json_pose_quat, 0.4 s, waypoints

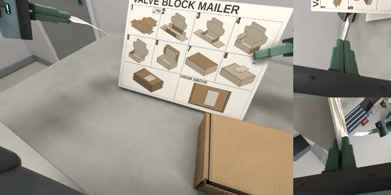R 626 -142 176, -17 91 -37, -87 4 50, 3. L 515 347 249, 82 -42 -39, -34 18 -92, 0. Base. Head 19 47. Camera 214 26 370, 64 22 -73, 32 -95 0
{"right": {"position": [0.626, -0.142, 0.176], "rotation": [0.225, -0.462, 0.686, 0.515], "gripper": 0.003}, "left": {"position": [0.515, 0.347, 0.249], "rotation": [0.288, -0.433, 0.711, -0.473], "gripper": 0.000}, "base": [0.000, 0.000, 0.000], "head": [0.331, 0.820]}

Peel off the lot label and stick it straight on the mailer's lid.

{"right": {"position": [0.631, -0.068, 0.177], "rotation": [0.239, -0.447, 0.689, 0.518], "gripper": 0.000}, "left": {"position": [0.514, 0.347, 0.249], "rotation": [0.290, -0.436, 0.709, -0.472]}, "head": [0.329, 0.820]}
